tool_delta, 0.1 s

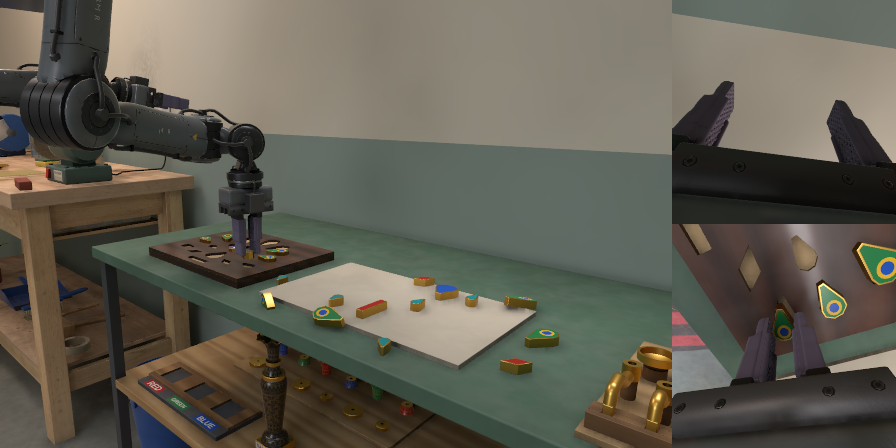R -174 266 988, 0 100 -1, 79 0 61, 21. L -419 -16 1362, 69 17 71, -71 -4 70, 94. Base. Camera 323, 0 21 98, 100 -1 0

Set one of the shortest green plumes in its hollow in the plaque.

R500501507501500500479 L500500500 B500500500
